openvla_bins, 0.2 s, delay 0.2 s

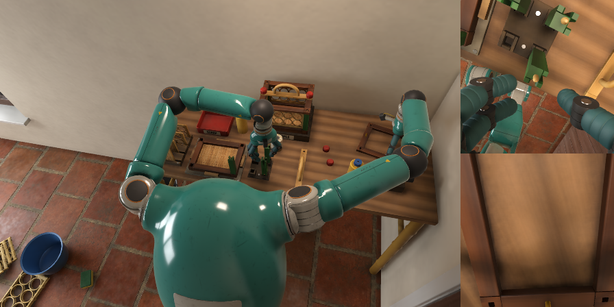R 650 -44 1246, 13 58 81, 52 -73 44, 126, tips 0 -101 126, 12 102 129, -12 102 129. L 125 6 1140, 12 57 81, 99 -17 -3, 34, tips 0 26 145, 12 -25 146, -12 -25 146. Base. Camera 1106, -13 -57 -81

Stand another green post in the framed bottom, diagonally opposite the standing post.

128 128 128 128 128 128 255 128 128 128 128 128 128 128 128 128 128 128 128 128 128 128 69 128 128 128 128 128 128 128 128 128 128 128 128
